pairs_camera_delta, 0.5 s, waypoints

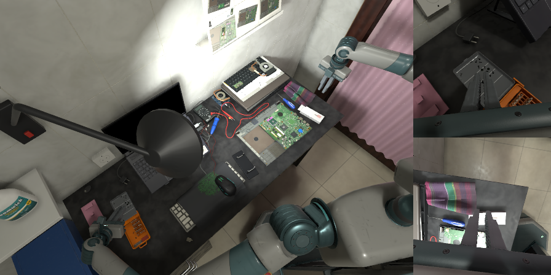R 590 -249 1213, 5 47 88, 64 66 -39, 13. L -390 331 1100, 6 -29 96, 100 0 -7, 8. Base. Camera 1131, -5 -47 -88

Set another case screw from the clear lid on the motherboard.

R: position x=+0 y=+0 z=+0 rotation rx=+0.0 ry=-0.1 rz=+0.1 | L: position x=-1 y=+3 z=+8 rotation rx=+0.4 ry=-0.1 rz=+0.5 grip=+1 | base forward=+0 left=+0 turn_left=+0.0
